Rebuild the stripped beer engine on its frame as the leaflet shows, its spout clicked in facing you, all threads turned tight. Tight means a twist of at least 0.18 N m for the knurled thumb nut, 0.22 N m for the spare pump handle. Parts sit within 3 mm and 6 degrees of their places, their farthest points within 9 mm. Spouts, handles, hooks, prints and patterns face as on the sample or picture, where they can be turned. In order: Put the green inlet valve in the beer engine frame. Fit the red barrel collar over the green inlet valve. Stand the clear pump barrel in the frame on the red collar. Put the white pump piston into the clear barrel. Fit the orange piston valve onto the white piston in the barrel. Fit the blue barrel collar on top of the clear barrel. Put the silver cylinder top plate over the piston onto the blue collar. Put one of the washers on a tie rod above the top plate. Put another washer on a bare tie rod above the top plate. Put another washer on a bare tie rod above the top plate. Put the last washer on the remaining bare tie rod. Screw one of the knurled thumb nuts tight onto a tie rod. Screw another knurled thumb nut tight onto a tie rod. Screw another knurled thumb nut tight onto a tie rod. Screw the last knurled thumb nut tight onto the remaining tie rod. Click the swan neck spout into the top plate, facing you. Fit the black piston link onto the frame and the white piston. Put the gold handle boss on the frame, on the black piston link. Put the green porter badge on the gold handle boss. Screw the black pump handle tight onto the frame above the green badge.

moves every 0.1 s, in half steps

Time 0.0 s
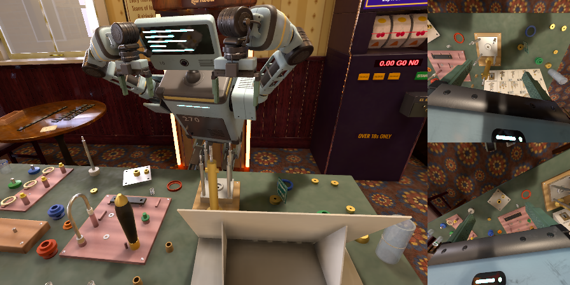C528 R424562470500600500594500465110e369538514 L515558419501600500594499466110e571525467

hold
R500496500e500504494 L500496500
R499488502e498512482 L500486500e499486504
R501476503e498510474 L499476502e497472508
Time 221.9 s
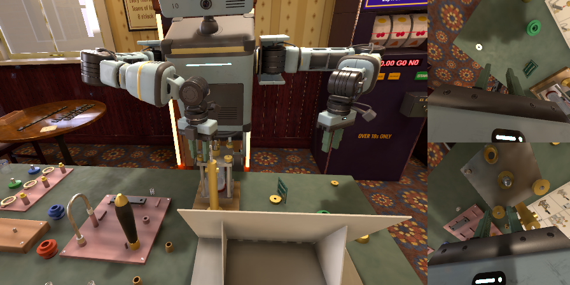C528 R485598406499600501592501462034e413529429 L594600416501600501411501455034e641540476

R500500500500404500500
R500500500500440500500
R500500500500480500500
hold
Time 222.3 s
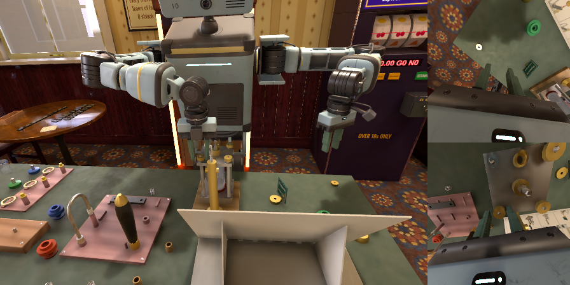C528 R485598406499600501600501497034e413531429 L594600416501600501411501455034e641540476

R500500500500500500500
R500500500500500500466
hold
hold
hold
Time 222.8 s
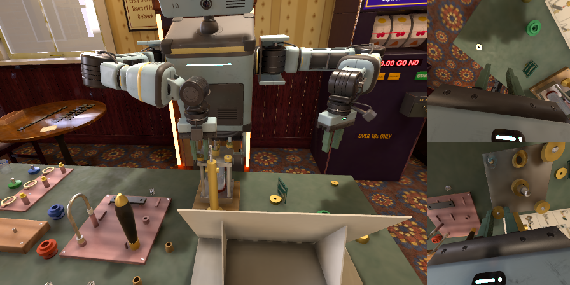C528 R485598406499600501600501497023e413531429 L594600416501600501411501455034e641540476

R498500499500524500500e502492501
R498500499500566500500
R498500499500594500500
R498500499500602500500
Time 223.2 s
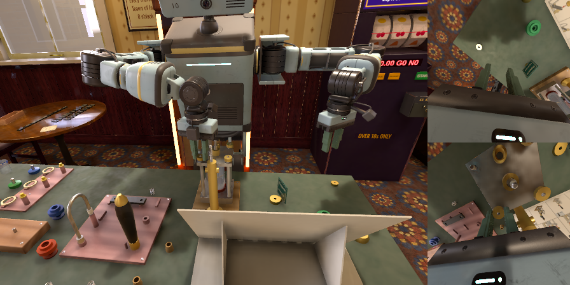C528 R485598406499600501590501457023e413530429 L594600416501600501411501455034e641540476

R498500499500602500500e504486501
R498500499500604500500
R500500500499604502500
R501500498499604502500
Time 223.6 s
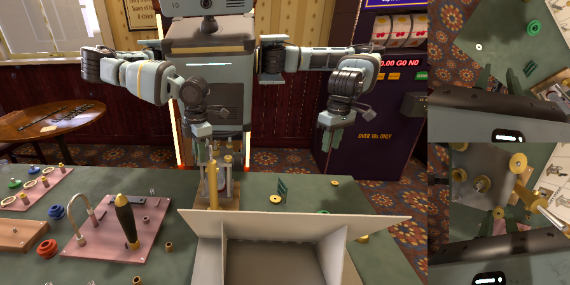C528 R485598406499600500533501406023e414527430 L594600416501600501411501455034e641540476

R501500498500604500500e506484500
R501500498500604500500
R501500498500604500500
R501500498500602500500
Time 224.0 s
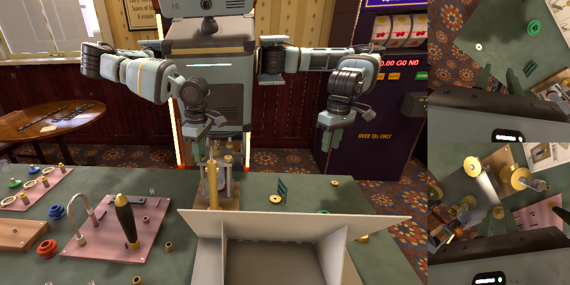C528 R485598407499600500457500410023e414525430 L594600416501600501411501455034e641541476

R501500496500602500500e506486502
R499500496500604500500
R499500496500606500500
R499500496500604500500e508480503
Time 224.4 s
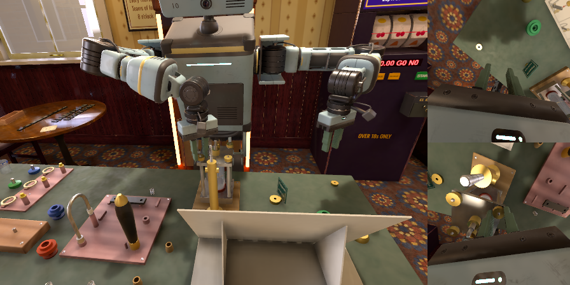C528 R485598407499600500409499458023e415522430 L594600417501600501411501455034e641540476

R499500496500604500500
R499500496500604500500
R498500495499604502500
R498500495499604502500e511478504
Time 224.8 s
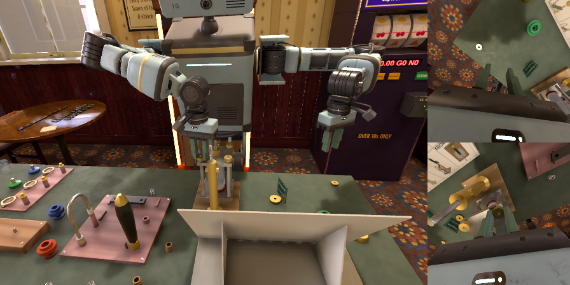C528 R485598407499600501406499534023e417518431 L594600416501600501411501455034e641540476

R497500497501604503500
R497500497501604503500
R497500497499604502500
R496500499499602502500e515476505
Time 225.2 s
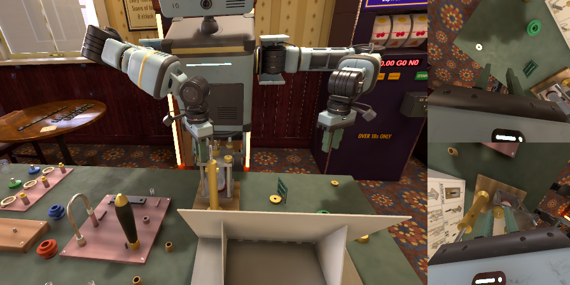C528 R485598406500600501467499594023e419514431 L594600416501600501411501455034e641540476

R496500499501580503500
R496500499501540503500
hold
hold
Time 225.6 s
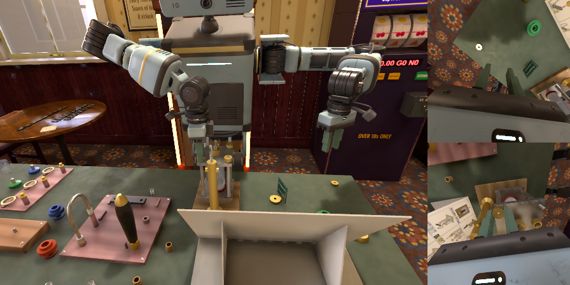C528 R485598406500600500503500600023e421512432 L594600416501600501411501455034e641540476

R496500499501498503511
hold
hold
R499500502500500500500
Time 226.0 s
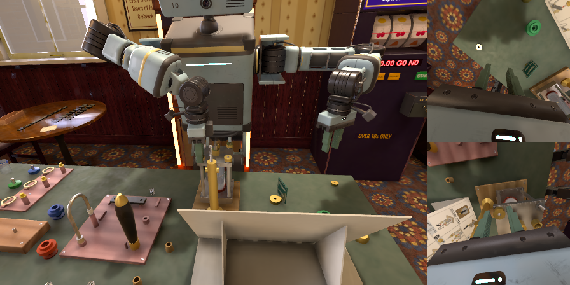C528 R485598406499600501503499600034e421512432 L594600416501600501411501455034e641540476

R501500503500492500500
R500500500500456500500
R501500498500418500500
R498500499500400500500
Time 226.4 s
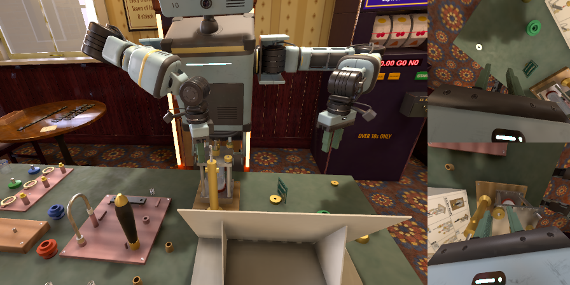C528 R485598406499600501471499596034e420514432 L594600416501600501411501455034e641540476

R500500500501396498500
R500500500501396498500
R500500500500398500500
R500500500500398500500
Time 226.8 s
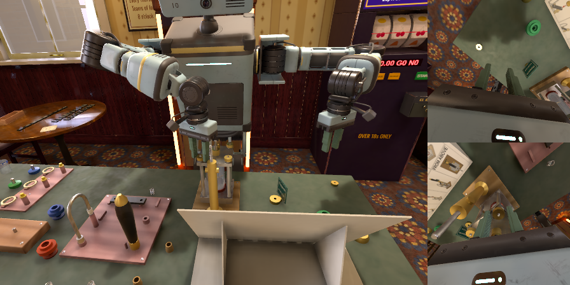C528 R485598406499600501412499547034e417518431 L594600416501600501411501455034e641540476

R500500500500396500500e494510498
R501500498500396500500
R500500500500398500500
R500500500501398498500
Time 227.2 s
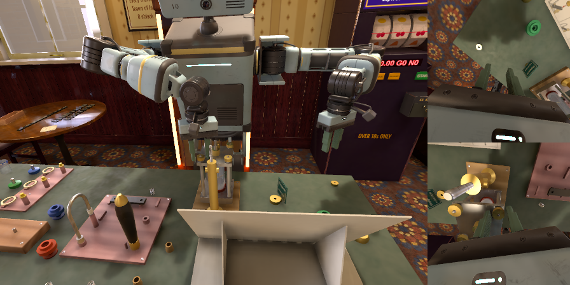C528 R485598406498600501402499481034e416521430 L594600416501600501411501455034e641541476

R500502500501396498500
R498500499500396500500
R500498500500396500500e496506501
R500500500500398500500
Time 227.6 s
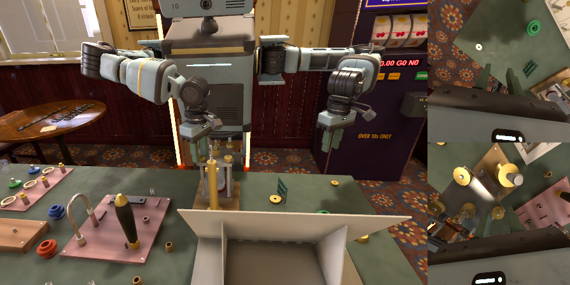C528 R485598406499600501453500412034e415525430 L594600416501600501411501455034e641540476

R500500500500396500500
R500502500501396498500
R501500498501396498500
R500500500500396500500
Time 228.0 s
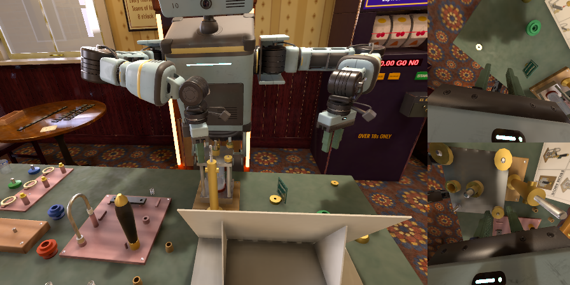C528 R485598406499600501529501404034e414528429 L594600416501600501411501455034e641540476

R500500500500396500500e498504499
R500500500500398500500
R500500500500398500500
R500500500500398500500
